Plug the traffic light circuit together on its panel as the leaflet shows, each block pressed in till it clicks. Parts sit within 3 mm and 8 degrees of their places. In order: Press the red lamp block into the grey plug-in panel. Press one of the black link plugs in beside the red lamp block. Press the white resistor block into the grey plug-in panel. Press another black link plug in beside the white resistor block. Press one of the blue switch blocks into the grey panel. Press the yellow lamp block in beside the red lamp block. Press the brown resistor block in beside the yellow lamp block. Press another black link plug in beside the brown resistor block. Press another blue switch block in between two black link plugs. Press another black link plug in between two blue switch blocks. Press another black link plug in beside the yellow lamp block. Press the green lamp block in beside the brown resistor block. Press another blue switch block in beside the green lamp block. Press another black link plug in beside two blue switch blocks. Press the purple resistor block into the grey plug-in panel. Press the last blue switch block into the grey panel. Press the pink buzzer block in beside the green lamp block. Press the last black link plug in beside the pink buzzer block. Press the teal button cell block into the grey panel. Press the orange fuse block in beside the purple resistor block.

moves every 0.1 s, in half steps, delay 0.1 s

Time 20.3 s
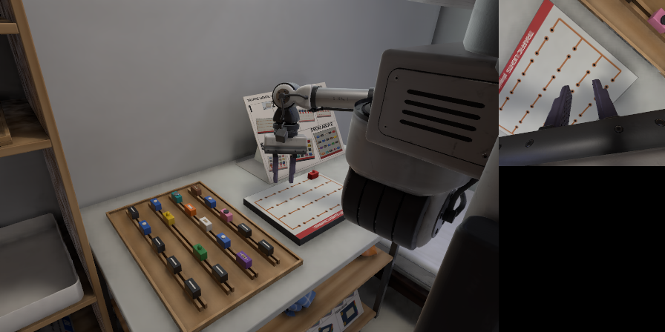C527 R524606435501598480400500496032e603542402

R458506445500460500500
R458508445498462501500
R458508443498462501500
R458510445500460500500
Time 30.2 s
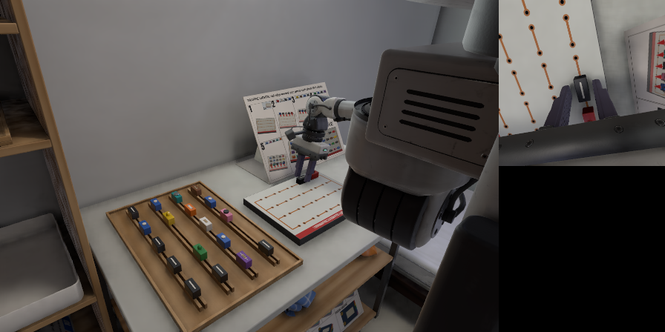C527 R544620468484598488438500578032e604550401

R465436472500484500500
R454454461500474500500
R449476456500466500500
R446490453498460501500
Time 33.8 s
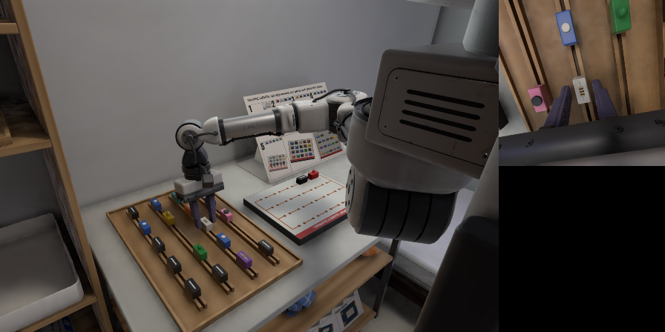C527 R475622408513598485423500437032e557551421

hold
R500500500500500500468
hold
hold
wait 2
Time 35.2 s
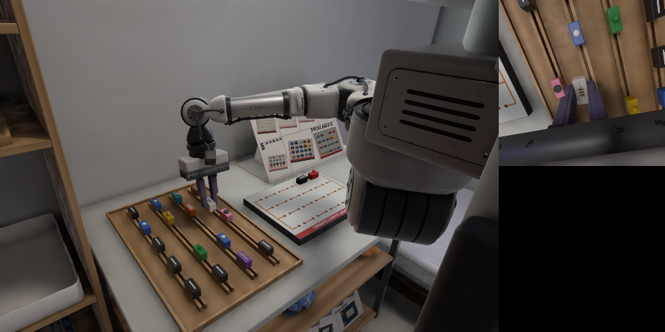C527 R478608412511598484416500445017e562544420

R543482538498536501500
R546488539499538498500
R548492539499538498500
R546494541500536500500
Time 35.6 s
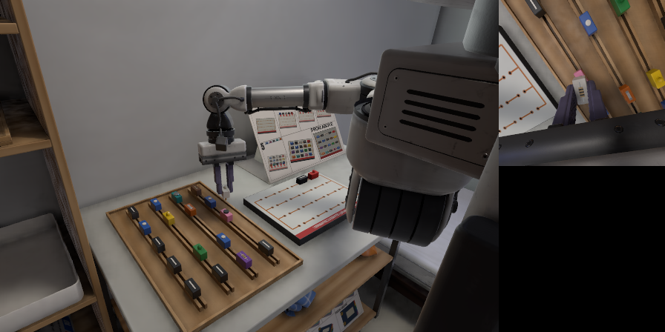C527 R487604419506598481405500469017e572542417

R546494541500536500500
R546494541500536500500
R548494539500538500500
R548494539500538500500
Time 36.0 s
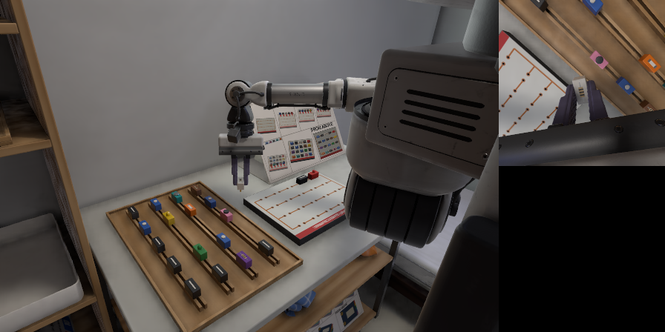C527 R497602428501598480400500495017e582541414

R546496541500536500500
R547498543500536500500
R546498541501536498500
R546500541501538498500
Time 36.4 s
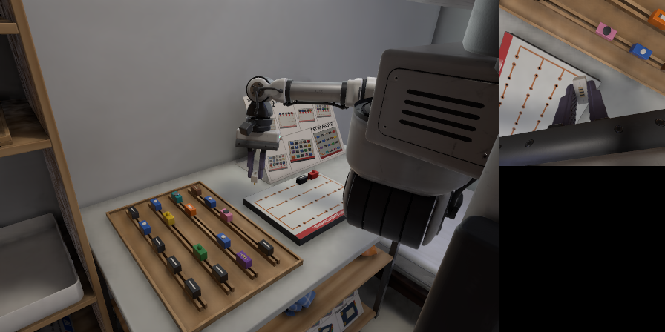C527 R507602436495598480402500521017e591541410

R546500541500538500500
R549502543500538500500
R548504541500536500500
R546506541500536500500
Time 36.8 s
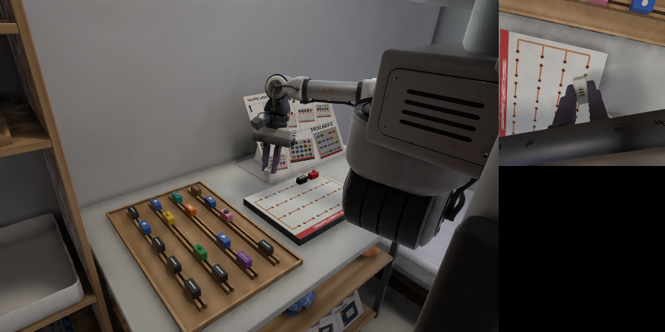C527 R517602445491598482412500547017e597540406

R546506541500536500500
R547508543502536499500
R549516543502538499500
R543532538500532500500
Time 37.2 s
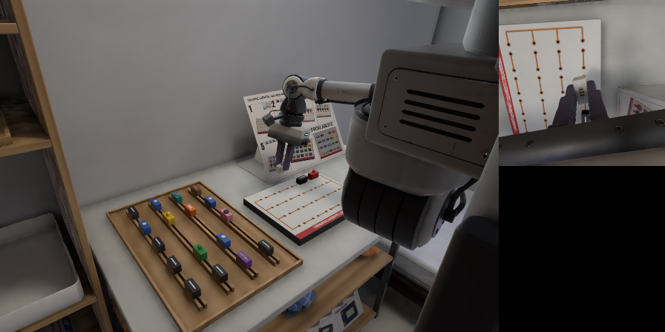C527 R526603454486598486427500568017e602541402

R535552530500524500500
R522560521500514500500
R513550511
R503532503
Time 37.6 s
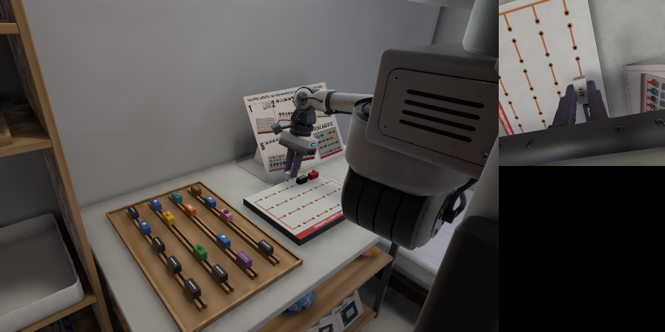C527 R533613459484598487438500578017e604545401

hold
hold
hold
R502502499
R501506498
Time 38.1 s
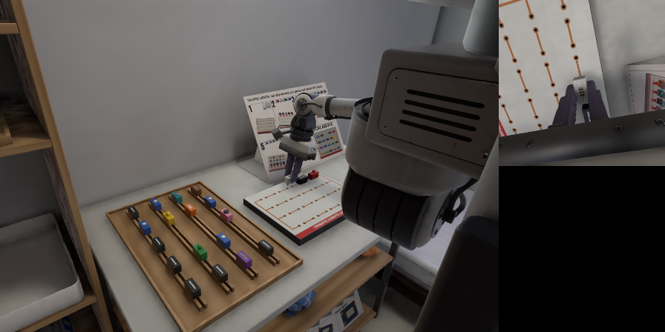C527 R533616459484598488438500578017e604547401

R501510498
R500510500
R500510500
R500510500
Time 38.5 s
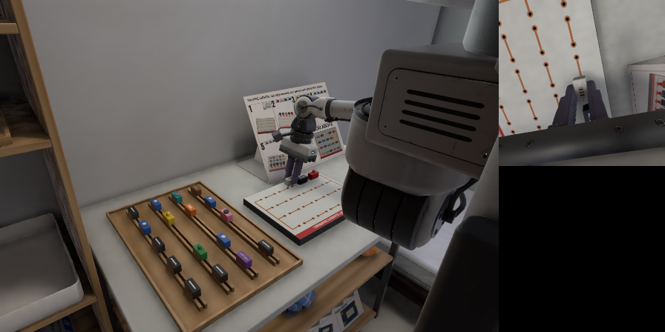C527 R533618459484598488438500578017e604548401

R500512500
R500512500
R500512500
R500510500
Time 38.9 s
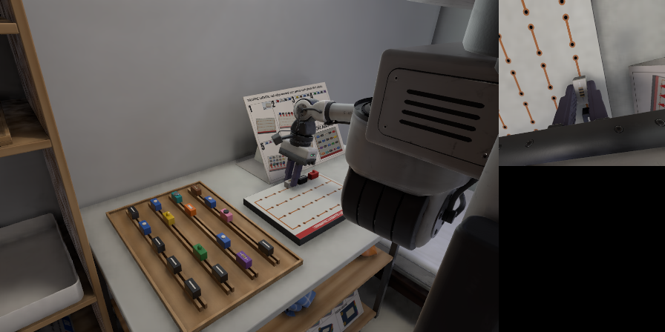C527 R533620459484598488438500578017e604550401

R500510500
R502510499
R502510499
hold
hold
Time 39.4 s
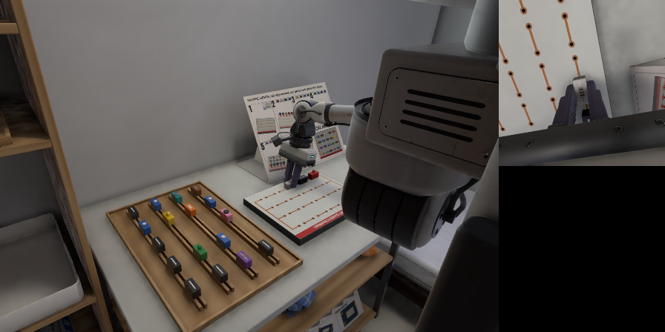C527 R533621459484598488438500578017e604550401

R500502500
hold
hold
hold
R500500500
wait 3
R500500500500500500515
hold
hold
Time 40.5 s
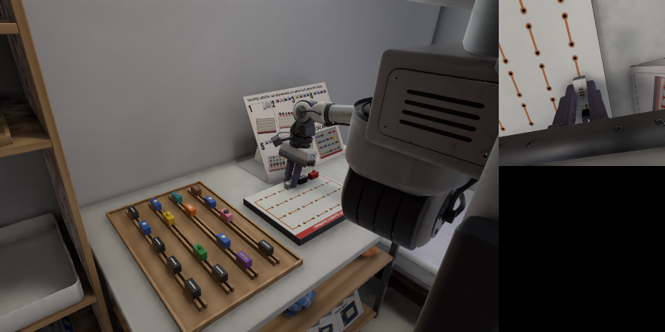C527 R533621459485598488438500578017e604550401

hold
hold
hold
R500494500
R499474498
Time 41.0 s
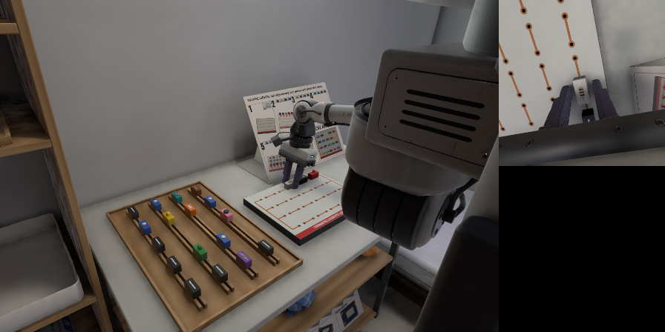C527 R533621459485598488438500578032e604550401

R500452494500498500500
R494438479500490500500
R490438461500480500500
R487454452500470500500
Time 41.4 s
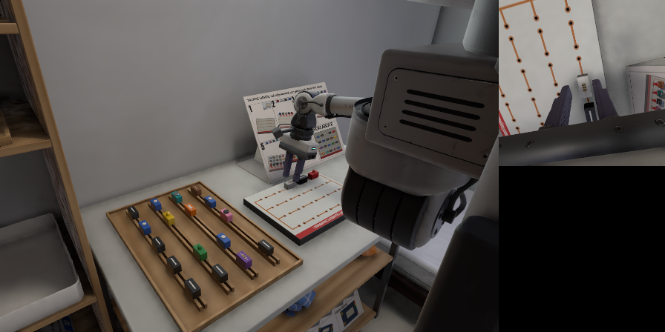C527 R533613457485598487436500577032e605546400

R486474448498464501500
R483490446498462501500
R483496445500462500500
R485498444500462500500
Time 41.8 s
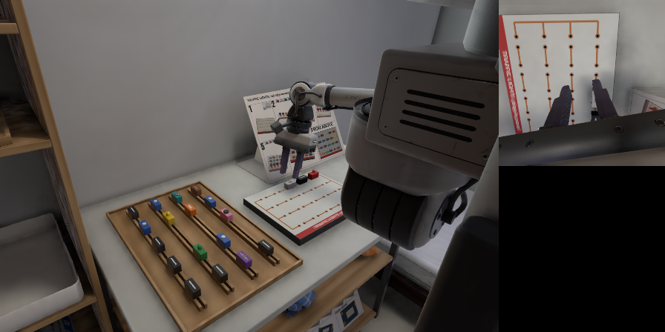C527 R530606447488598484420500559032e607542399

R485496446500462500500
R485498446498460501500
R483498446498460501500
R483500445500462500500
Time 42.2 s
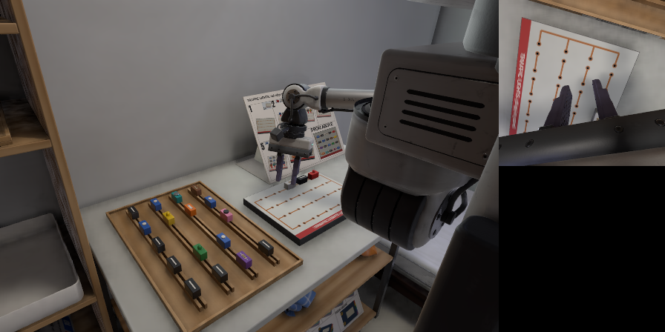C527 R527606436493598482406500535032e607542398

R483500446500462500500
R485500446500462500500
R485502446498462501500
R485502446498462501500
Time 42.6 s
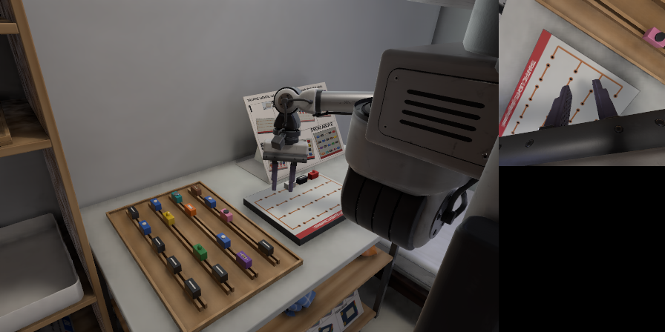C527 R523606425498598481400500508032e607541398

R483504446500460500500
R483504446500460500500
R485506446500462500500
R485508446500462500500
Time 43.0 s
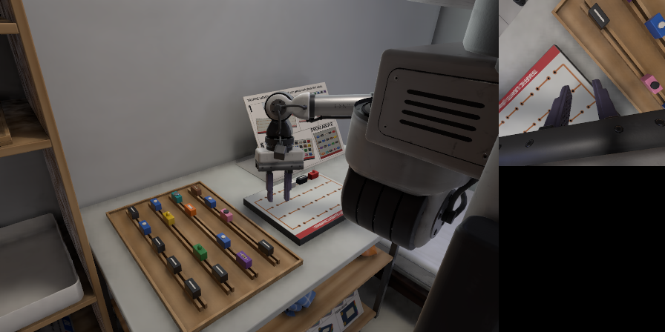C527 R520607413504598481402500480032e605541400

R483508446500462500500
R484508448498462501500
R483510446498462501500
R481516437500464500500
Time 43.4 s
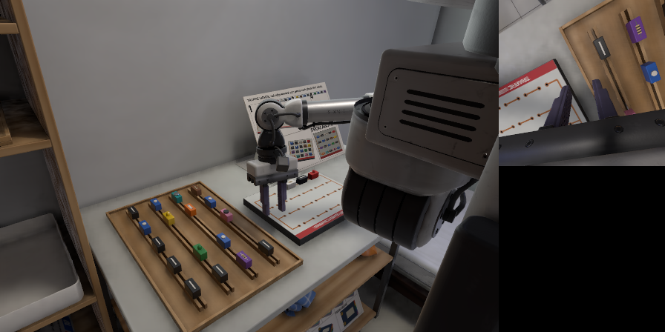C527 R517608402509598483411500454032e602542403

R479522431500470500500
R483532445500482500500
R488534464
R495524483
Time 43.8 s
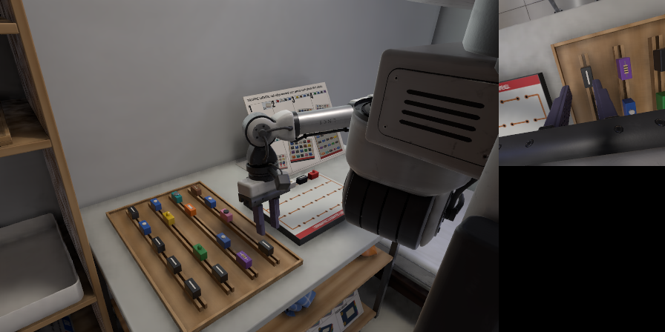C527 R513613390512598485423500437032e596544407

hold
hold
hold
hold
R501514502
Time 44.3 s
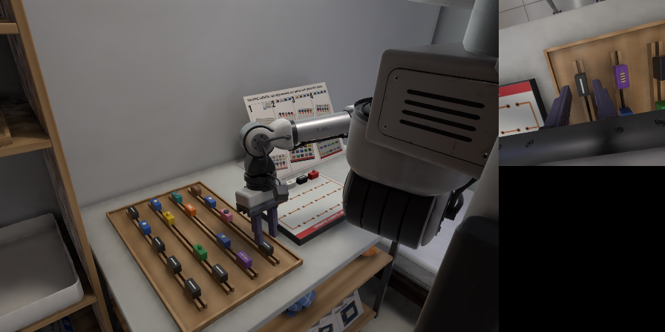C527 R513616388513598485423500437032e595546408

R501528502
R500532500
R500526500
R502518499
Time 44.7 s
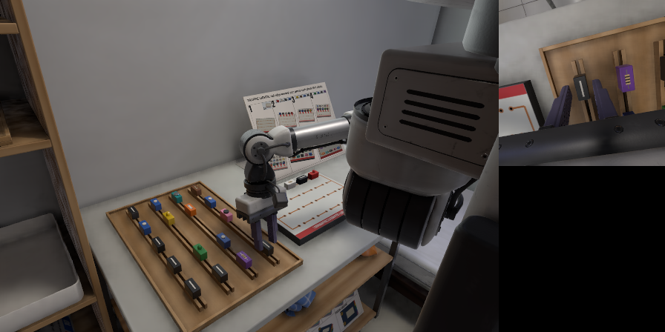C527 R513621388513598485423500437032e594548408

R500512500
hold
hold
hold
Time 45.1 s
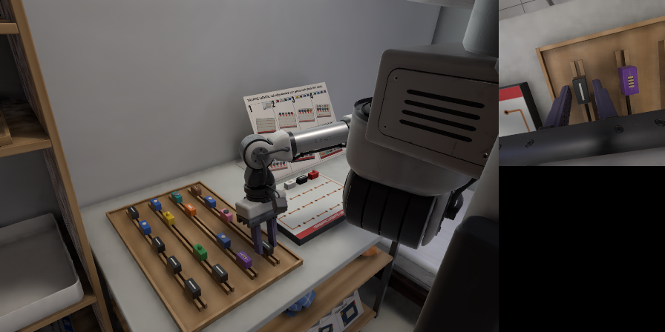C527 R513623388512598485423500437032e594549408

R500500500500500500468
hold
hold
hold
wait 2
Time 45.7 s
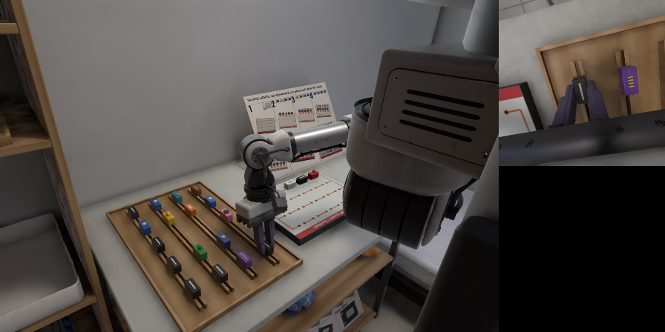C527 R513623388512598485423500437017e594549408

R500486500
R500464500
R502442508500506500500
R505428519500516500500
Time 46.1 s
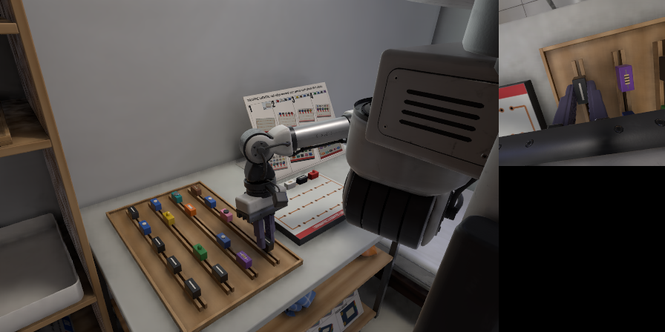C527 R513618388512598485423500437017e594548408

R506432531500528500500
R507450540498534501500
R506470546498538499500
R507484550499540498500
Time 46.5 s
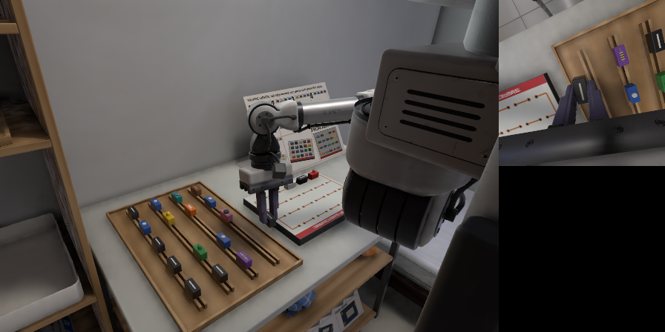C527 R514606395509598482412499453017e599541405

R508490554500540500500
R510492553500538500500
R508492554500538500500
R508492554502538499500
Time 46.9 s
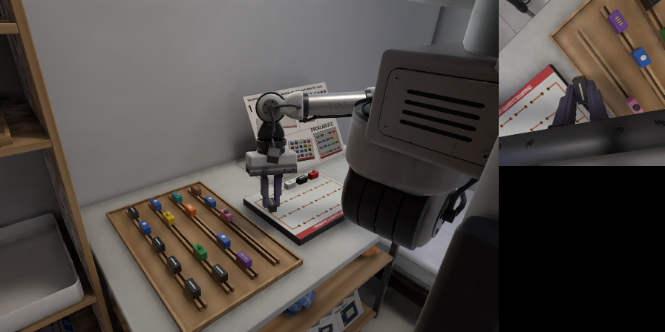C527 R516604405504598480402500480017e602540402

R509494556502540499500
R509496556500540500500
R508498554500538500500
R508498554500538500500
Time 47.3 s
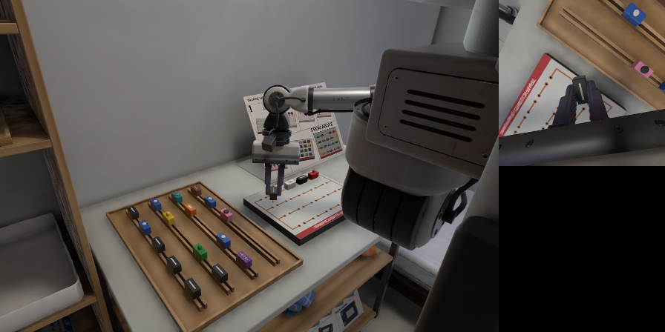C527 R517603417498598480400500508017e604539400

R509498556502538499500
R509498556502540499500
R509500556500540500500
R509502556500540500500
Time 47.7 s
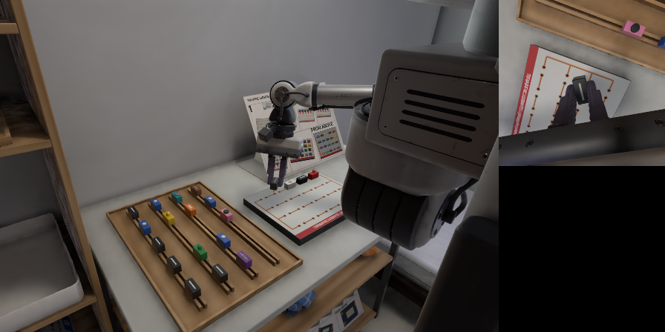C527 R519602428493598481406500535017e605539400

R509504556500538500500
R509504556500538500500
R508508554500538500500
R508512554502538499500
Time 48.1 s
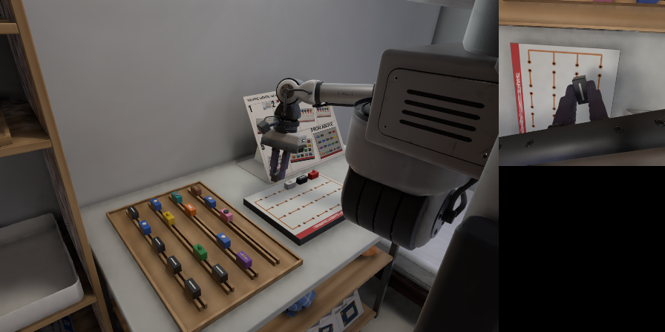C527 R521603440488598483420500560017e604539400

R507528550502536499500
R508550545502530499500
R505560534500520500500
R503552518
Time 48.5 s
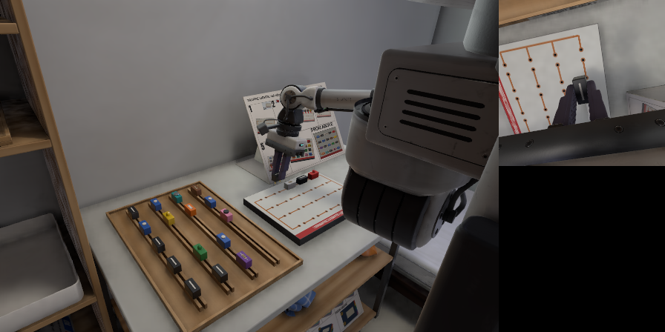C527 R523610449485598487436500577017e603542402

R502534506
R500514500
hold
hold
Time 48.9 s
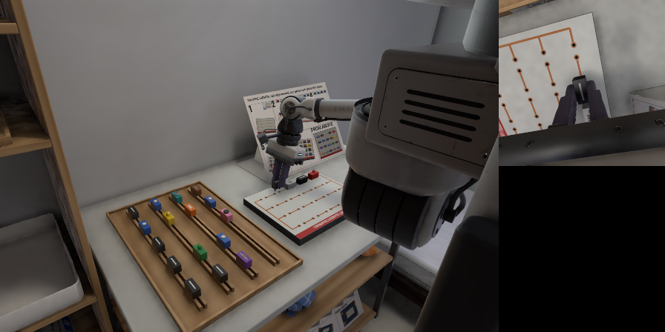C527 R523616451485598487437500578017e602546403

R500500500
R500502500
R500506500
R500508500
R500510500
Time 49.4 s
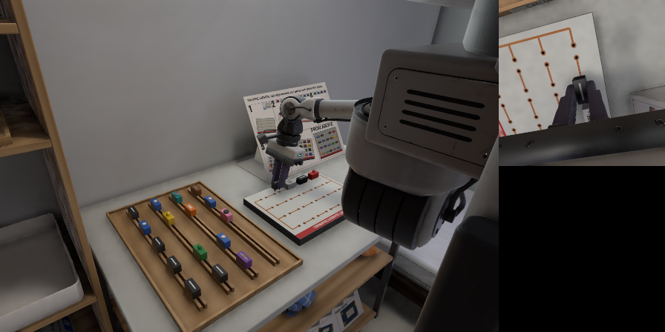C527 R523617451485598487437500578017e602546403

R500510500500502500500
R502512499
R502512499
R500510500
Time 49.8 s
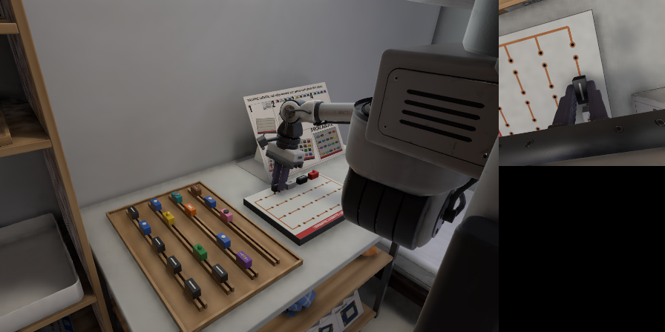C527 R523619451484598487438500579017e602547403

R500510500
R500512500
R500512500
R500510500
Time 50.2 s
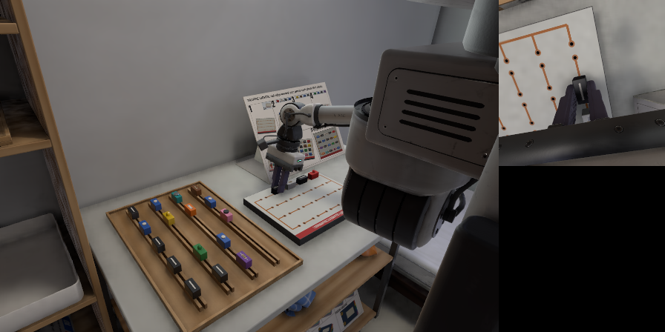C527 R523621451484598488438500579017e602548403

R500508500
hold
hold
R500502500500500500500
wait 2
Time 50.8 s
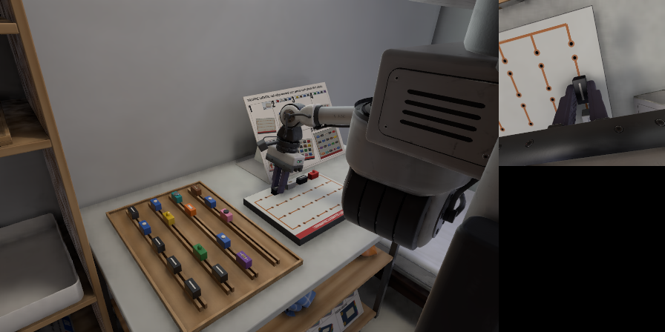C527 R523622451485598488438500578017e602548403

hold
R500500500
hold
hold
hold
R500500500500500500515
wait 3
R500494500
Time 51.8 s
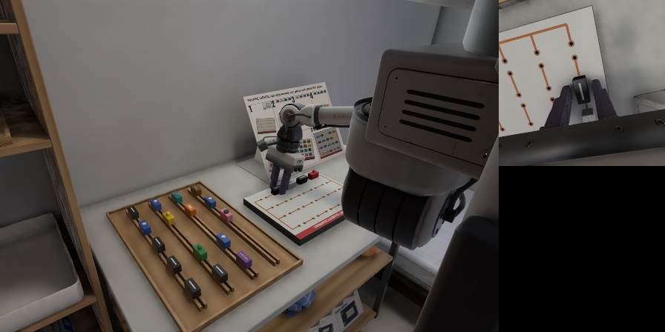C527 R523622451485598488438500578032e602548403

R500476500
R496454499498498501500
R486442493498488501500
R475444490500476500500
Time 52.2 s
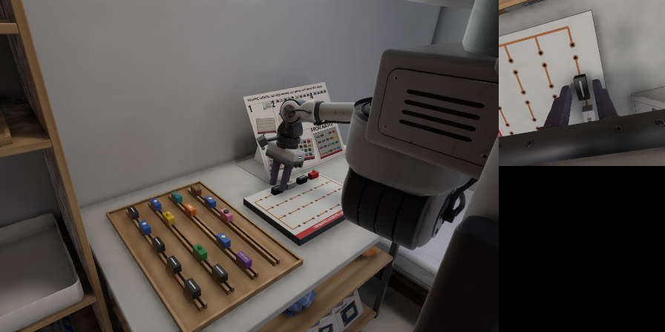C527 R523617451484598488438500578032e602546403

R468458488500468500500
R466474489500464500500
R465488487500462500500
R465494487500462500500
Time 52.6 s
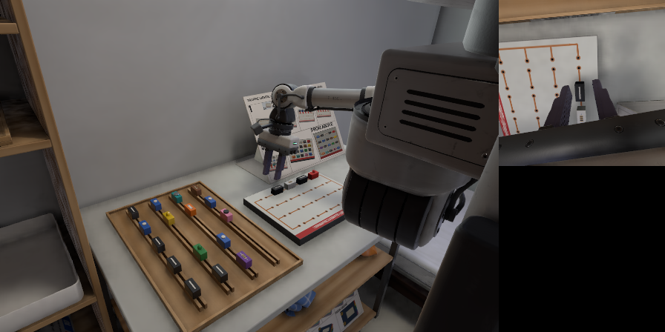C527 R517608449487598485423500564032e598542405

R465496487500462500500
R463498487500462500500
R463498487500462500500
R463500487500462500500
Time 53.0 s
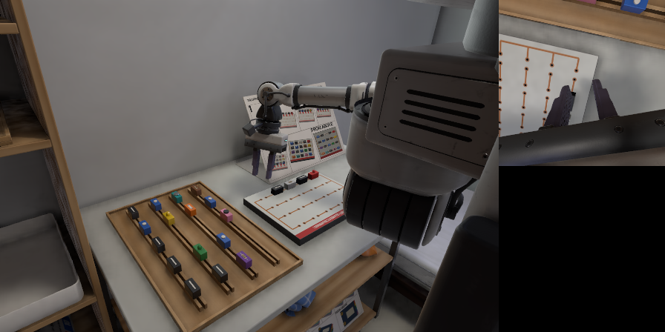C527 R509607446492598482409500541032e592542409

R465500487500462500500
R465500487500462500500
R463502487500462500500
R464502489500462500500
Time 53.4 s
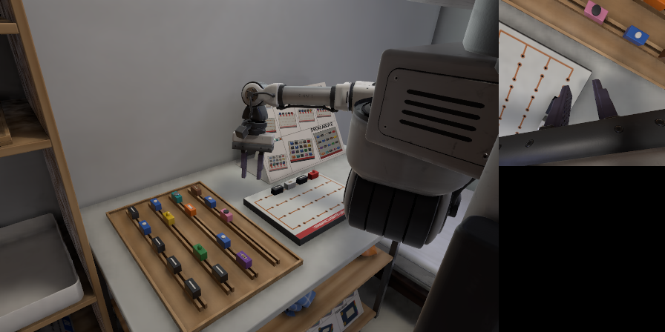C527 R502607443497598480401500514032e584543413

R464504489500462500500
R464502489500462500500
R465504487500462500500
R465504487500462500500
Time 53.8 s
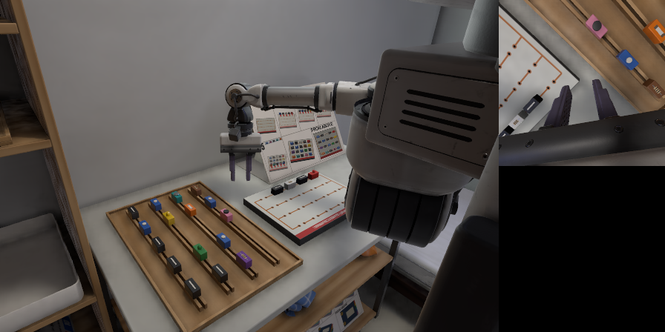C527 R494607441502598480401500487032e576543416

R463506487500462500500
R464506489500462500500
R464508489500462500500
R464508489500464500500
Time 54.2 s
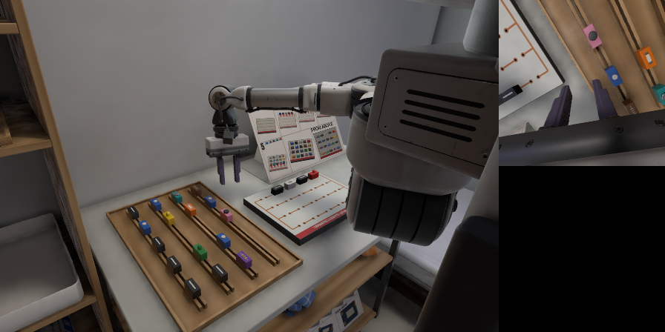C527 R487608438508598481408500460032e568544419

R457514485500466500500
R452520484500470500500
R457532487500482500500
R470534489
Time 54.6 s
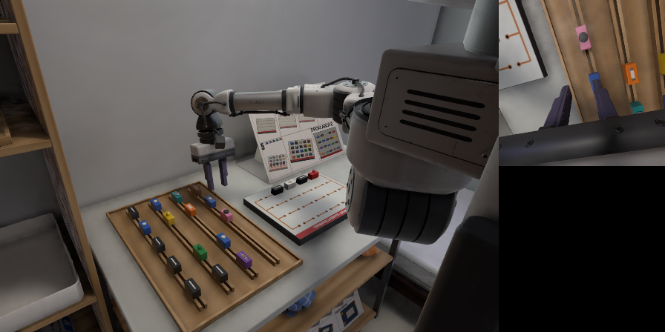C527 R478611435512598484421500439032e558546420

R484524496502498501500
hold
R500500500500500500500
hold
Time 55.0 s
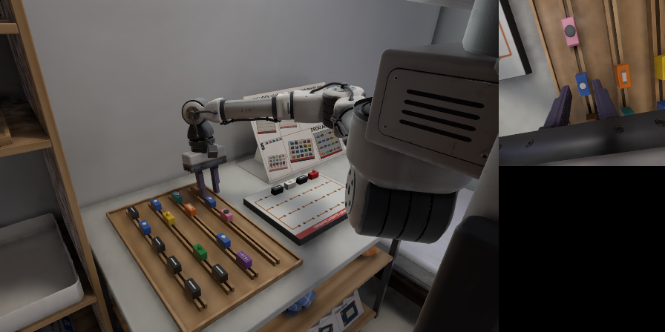C527 R474616434512598485423500436032e554548421

hold
R500514500
R500528500
R499532498
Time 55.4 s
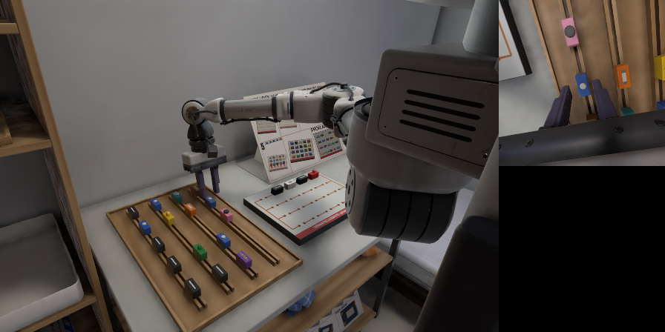C527 R474616434513598485423500437032e554549421

R500526500
R500516500
R500510500
hold
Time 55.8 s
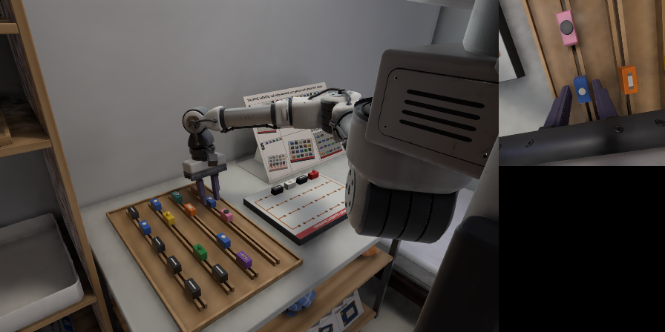C527 R474622434513598484423500437032e554551421

R500502500
R500500500500500500468
hold
hold
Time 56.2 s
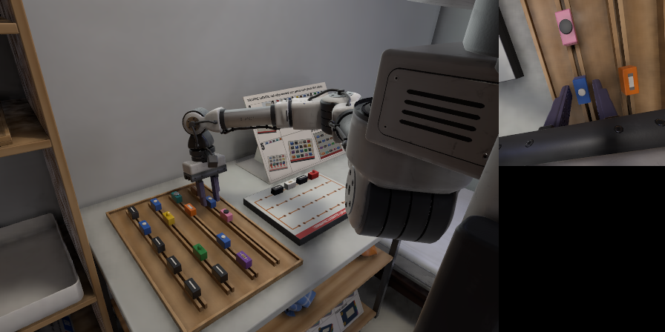C527 R474623434513598484423500437032e554552421

hold
hold
hold
R500496500
R500478500
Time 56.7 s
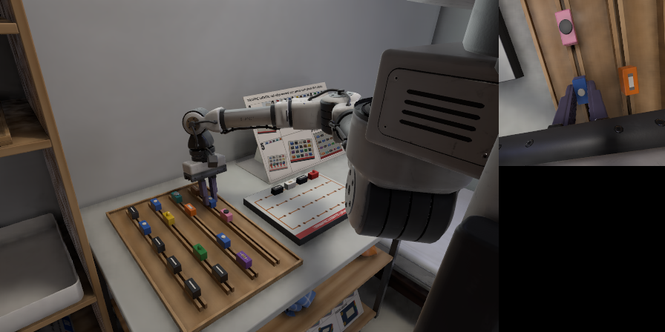C527 R474623434513598484423500437017e554552421

R501456502500502500500
R507440502500512500500
R511436503500522500500
R518448504500532500500
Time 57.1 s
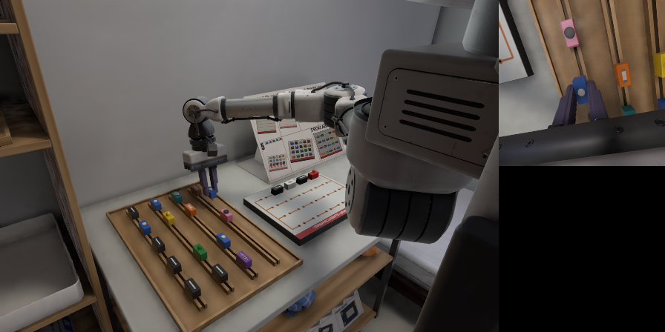C527 R475613434512598484419500441017e555548421

R522464504500536500500
R526476503500538500500
R528480505498538501500
R531486506498538501500
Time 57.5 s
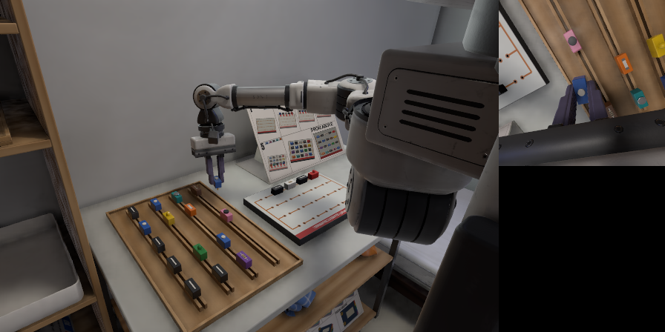C527 R480606435507598482407500463017e561543420

R533490508500538500500
R535492507500538500500
R535494507500538500500
R535496507500538500500
